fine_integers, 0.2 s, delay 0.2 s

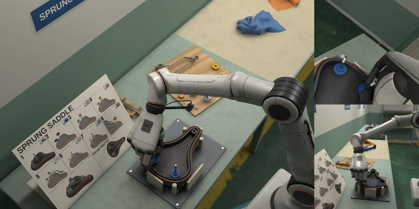R 517 247 75, -8 -2 -100, -27 96 0, 4, tips 25 48 154, 25 84 157, 9 63 89, -14 61 80, -31 59 72. Base. Camera 9 748 1256, 44 -45 -77, -72 -70 -1
51744,24748,7542,4174,-30254,189,429,2461,4806,15446,2532,8382,15671,922,6348,8948,-1423,6081,7957,-3106,5907,7247,0,0,0

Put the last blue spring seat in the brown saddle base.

51761,24751,7557,4174,-30259,191,716,2462,4657,15445,2535,8625,15675,921,6299,9244,-1434,5952,8139,-3075,5905,7448,-21,3,0
